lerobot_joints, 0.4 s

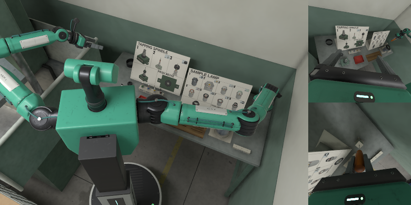R joints 89 108 -109 67 -81 74 26, 208 -882 1026, -3 3 -100, -93 -37 2, 25. L joints 126 45 -117 113 135 -28 173, 562 43 1346, 23 -78 -58, -85 -45 27, 110. Torso joints 794. Base. Camera -562 -188 2283, 59 -5 -81, -9 -100 -1
{"right_j1.pos": 88.5, "right_j2.pos": 108.1, "right_j3.pos": -108.8, "right_j4.pos": 67.5, "right_j5.pos": -81.4, "right_j6.pos": 74.0, "right_j7.pos": 26.3, "right_grip.pos": 23, "left_j1.pos": 125.9, "left_j2.pos": 44.6, "left_j3.pos": -116.8, "left_j4.pos": 113.4, "left_j5.pos": 134.6, "left_j6.pos": -28.3, "left_j7.pos": 172.5, "left_grip.pos": 100, "t1.pos": 793.8, "forward.pos": 0.0, "left.pos": 0.0, "turn_left.pos": 0.0}

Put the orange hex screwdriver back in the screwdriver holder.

{"right_j1.pos": 88.4, "right_j2.pos": 107.5, "right_j3.pos": -110.4, "right_j4.pos": 67.0, "right_j5.pos": -80.5, "right_j6.pos": 72.6, "right_j7.pos": 26.0, "right_grip.pos": 0, "left_j1.pos": 125.9, "left_j2.pos": 44.6, "left_j3.pos": -116.8, "left_j4.pos": 113.4, "left_j5.pos": 134.6, "left_j6.pos": -28.3, "left_j7.pos": 172.5, "left_grip.pos": 100, "t1.pos": 793.8, "forward.pos": -0.1, "left.pos": 0.0, "turn_left.pos": 0.0}
